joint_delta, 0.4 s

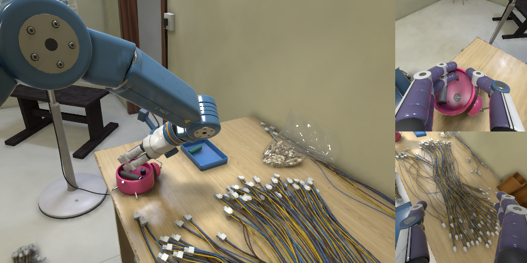R joints 166 37 94 11 -46 3, 609 -292 264, 48 56 -67, 84 -52 17, 126, tips 0 -75 146, 12 74 147, -12 74 147. L joints 121 21 67 125 85 44, 514 530 63, -49 59 -64, 78 62 -3, 16, tips 0 17 145, 12 -15 146, -12 -16 147. Torso joints 550. Camera 365 -32 458, 45 75 -48, 87 -49 5

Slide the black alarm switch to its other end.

L485500473503503486501t500499500i500500500m500500500
